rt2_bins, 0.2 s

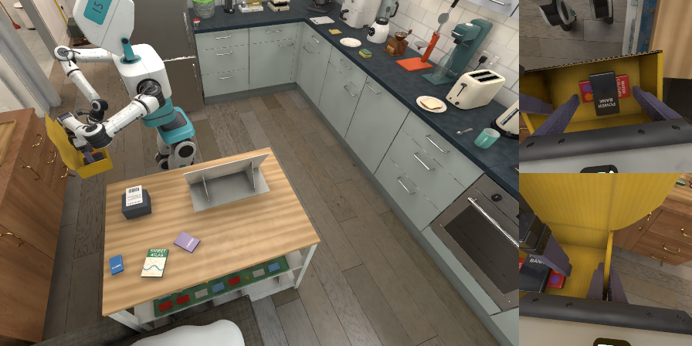R 458 -39 864, 61 -1 -79, 0 -100 1, 9. L 446 104 866, 0 0 -100, -1 100 0, 120. Base. Camera 181 1412 1913, -35 -55 -76, -86 51 2

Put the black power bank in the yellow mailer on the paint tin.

0 128 128 128 128 128 128 255 128 128 128 128 128 128 3 128 128 128
